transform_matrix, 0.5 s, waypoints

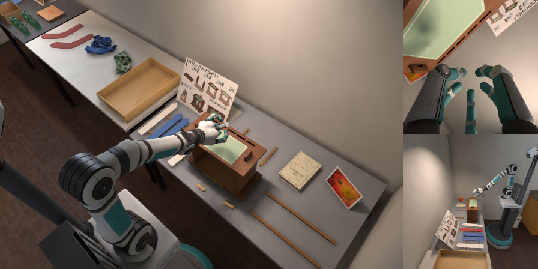R 604 62 428, 86 3 -51, 51 -9 86, 40, tips 0 -28 147, 26 -8 147, 16 23 147, -16 23 147, -26 -8 147. Base. Camera 57 -441 1365, 40 46 -79, 67 -73 -9
matrix: 0.022 0.511 0.860 0.604 0.996 -0.086 0.026 0.062 0.087 0.855 -0.510 0.428; gripper: 0.040; thumb: 0.000 -0.028 0.147; index: 0.026 -0.008 0.147; middle: 0.016 0.023 0.147; ring: -0.016 0.023 0.147; little: -0.026 -0.008 0.147
base: 0.000 0.000 0.000

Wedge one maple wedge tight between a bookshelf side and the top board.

matrix: 0.357 0.747 0.560 0.501 0.900 -0.436 0.008 -0.014 0.250 0.502 -0.828 0.312; index: 0.026 -0.009 0.147; middle: 0.016 0.022 0.147; ring: -0.016 0.022 0.147; little: -0.027 -0.009 0.147
